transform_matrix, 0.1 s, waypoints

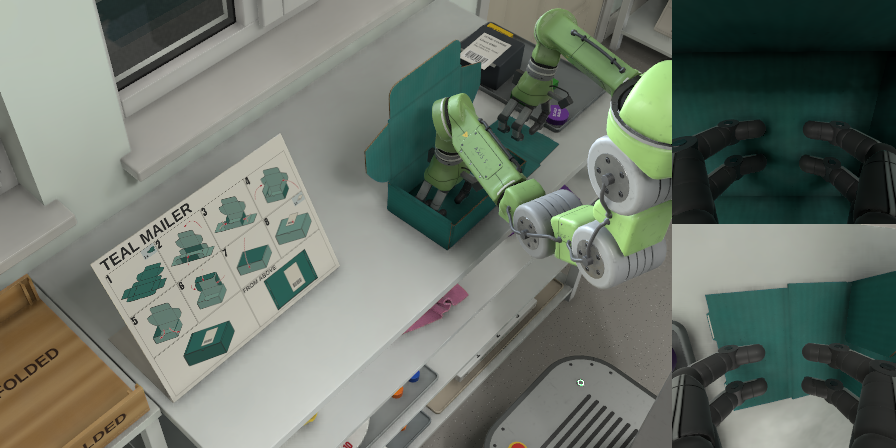R 498 -205 34, -1 26 -96, 0 96 26, 33, tips 19 -24 131, 18 24 131, -18 25 131, -18 -25 130. L 497 48 -1, 0 -1 -100, 1 100 -1, 32, tips 19 24 129, 18 -24 129, -18 -24 129, -18 23 129. Base. Camera -204 1071 1370, 46 -46 -76, -71 -70 0
right matrix: -1.000 0.001 -0.009 0.498 -0.001 0.964 0.265 -0.205 0.009 0.265 -0.964 0.034; gripper: 0.033; thumb: 0.019 -0.024 0.131; index: 0.018 0.024 0.131; middle: -0.018 0.025 0.131; ring: -0.018 -0.025 0.130
left matrix: -1.000 0.005 0.002 0.497 0.005 1.000 -0.007 0.048 -0.002 -0.007 -1.000 -0.001; gripper: 0.032; thumb: 0.019 0.024 0.129; index: 0.018 -0.024 0.129; middle: -0.018 -0.024 0.129; ring: -0.018 0.023 0.129
base: 0.000 0.000 0.000

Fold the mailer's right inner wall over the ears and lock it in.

right matrix: -1.000 0.002 -0.011 0.499 -0.001 0.965 0.264 -0.205 0.011 0.264 -0.965 0.033; thumb: 0.019 -0.025 0.132; index: 0.018 0.025 0.131
left matrix: -1.000 0.004 0.015 0.497 0.004 1.000 -0.002 0.068 -0.015 -0.002 -1.000 -0.010; gripper: 0.033; thumb: 0.018 0.025 0.131; index: 0.018 -0.024 0.131; middle: -0.018 -0.024 0.131; ring: -0.018 0.024 0.130
